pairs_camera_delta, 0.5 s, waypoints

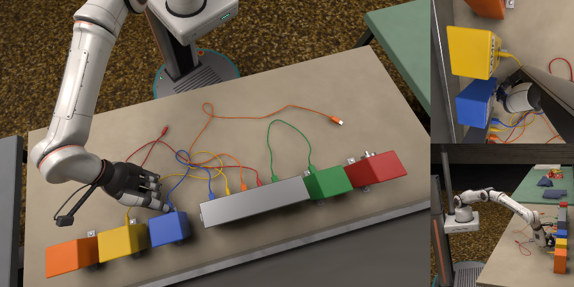R -134 177 607, 91 36 23, -33 26 90, 0, tips 34 79 168, 33 106 183, 9 62 105, -14 57 94, -30 56 85. Base. Camera 1510, -4 -33 -94

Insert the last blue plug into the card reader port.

position x=+1 y=+2 z=+0 rotation rx=+0.0 ry=-0.7 rz=+0.2 thumb thumb_x=+1 thumb_y=+12 thumb_z=-6 index index_x=-1 index_y=-12 index_z=-1 middle middle_x=+0 middle_y=+0 middle_z=+0 little little_x=+0 little_y=+0 little_z=+0 | base forward=+0 left=+0 turn_left=+0.0
